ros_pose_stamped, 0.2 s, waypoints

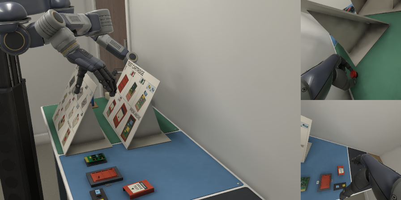R 392 -330 322, 0 0 -100, 100 0 0, 96, tips 15 -12 123, 21 106 124, 4 106 125, -13 107 122, -28 104 102. L 395 380 24, 20 6 -98, -32 95 -1, 13, tips 15 -26 124, 15 -64 126, 7 -43 69, -9 -40 61, -21 -40 55. Base. Camera 738 -1358 666, -16 93 -34, 99 15 -4
right_pose: {position: {x: 0.3921, y: -0.3302, z: 0.3222}, orientation: {x: -0.707, y: -0.707, z: 0.002, w: 0.000}}
right_gripper: {position: 0.0960}
right_thumb: {thumb_x: 0.0150, thumb_y: -0.0121, thumb_z: 0.1231}
right_index: {index_x: 0.0211, index_y: 0.1057, index_z: 0.1242}
right_middle: {middle_x: 0.0040, middle_y: 0.1063, middle_z: 0.1253}
right_ring: {ring_x: -0.0125, ring_y: 0.1067, ring_z: 0.1216}
right_little: {little_x: -0.0281, little_y: 0.1044, little_z: 0.1022}
left_pose: {position: {x: 0.3951, y: 0.3795, z: 0.0236}, orientation: {x: -0.163, y: 0.981, z: 0.014, w: 0.103}}
left_gripper: {position: 0.0128}
left_thumb: {thumb_x: 0.0151, thumb_y: -0.0259, thumb_z: 0.1243}
left_index: {index_x: 0.0150, index_y: -0.0640, index_z: 0.1256}
left_middle: {middle_x: 0.0069, middle_y: -0.0434, middle_z: 0.0688}
left_ring: {ring_x: -0.0095, ring_y: -0.0400, ring_z: 0.0607}
left_little: {little_x: -0.0210, little_y: -0.0398, little_z: 0.0553}
base: {forward: 0.0000, left: 0.0000, turn_left: 0.000}

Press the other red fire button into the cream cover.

right_pose: {position: {x: 0.3921, y: -0.3302, z: 0.3222}, orientation: {x: -0.707, y: -0.707, z: 0.001, w: 0.000}}
right_thumb: {thumb_x: 0.0149, thumb_y: -0.0120, thumb_z: 0.1231}
left_pose: {position: {x: 0.3940, y: 0.3826, z: 0.0337}, orientation: {x: -0.163, y: 0.981, z: 0.014, w: 0.103}}
left_gripper: {position: 0.0000}
left_thumb: {thumb_x: 0.0158, thumb_y: -0.0341, thumb_z: 0.1227}
left_index: {index_x: 0.0160, index_y: -0.0558, index_z: 0.1236}
left_middle: {middle_x: 0.0068, middle_y: -0.0434, middle_z: 0.0662}
left_ring: {ring_x: -0.0095, ring_y: -0.0401, ring_z: 0.0595}
left_little: {little_x: -0.0208, little_y: -0.0396, little_z: 0.0543}
base: {forward: 0.0000, left: -0.0001, turn_left: 0.000}
